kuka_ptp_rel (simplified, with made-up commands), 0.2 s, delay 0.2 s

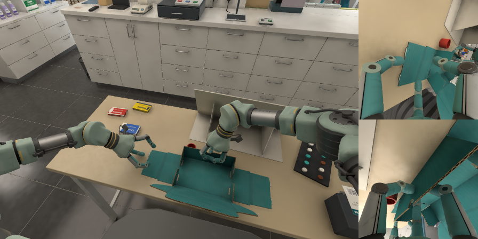R joints 82 11 -114 69 -90 69 33, 512 -9 38, -18 21 -96, -98 0 19, 1, tips 0 -15 131, 4 0 133, -5 -1 134. L joints 39 62 -65 99 -91 45 -37, 468 242 48, 26 -65 -71, 68 -40 62, 67, tips 0 41 143, 36 -21 143, -35 -20 143. Torso joints 482. Base. Camera 106 21 669, 68 16 -72, 23 -97 0

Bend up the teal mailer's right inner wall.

R: PTP_REL {A1 3.35, A2 1.59, A3 -2.06, A4 10.37, A5 -10.84, A6 -3.56, A7 15.21}
R: GRIP(13.2)
L: PTP_REL {A1 0.00, A2 -0.04, A3 0.02, A4 -0.14, A5 0.12, A6 0.06, A7 -0.18}
